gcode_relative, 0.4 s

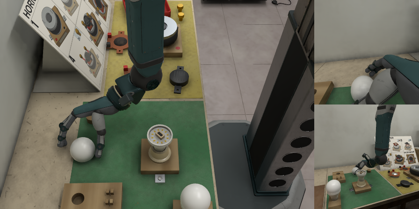R 531 268 25, 24 70 -67, 95 -32 0, 81, tips 15 -1 124, 21 95 126, 4 95 125. Camera 347 722 736, 0 -64 -77, -100 0 0

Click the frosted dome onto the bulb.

G91 G1 X0.0 Y0.0 Z0.0 A0.0 B0.0 C0.0 S67.7
M100 (thumb) 0.0 8.4 0.4
M100 (index) 0.0 -7.3 0.0
M100 (middle) 0.0 -9.1 0.0
